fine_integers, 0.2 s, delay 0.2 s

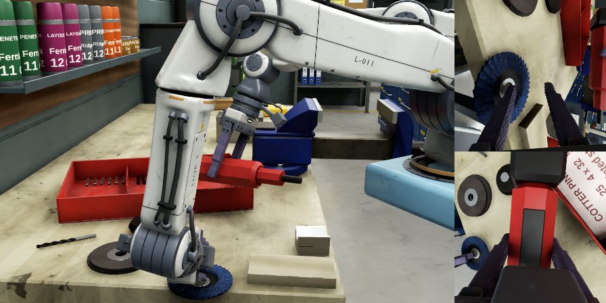R 752 287 119, 1 41 -91, 43 -83 -37, 55. L 562 433 40, 65 -55 -52, 40 -34 85, 42. Camera -110 771 444, 83 -48 -27, -50 -86 0
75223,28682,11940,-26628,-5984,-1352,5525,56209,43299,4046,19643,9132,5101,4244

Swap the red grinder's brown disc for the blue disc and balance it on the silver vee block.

75231,28662,12301,-26600,-5987,-1404,4516,51666,47664,5067,18133,8192,5545,4300
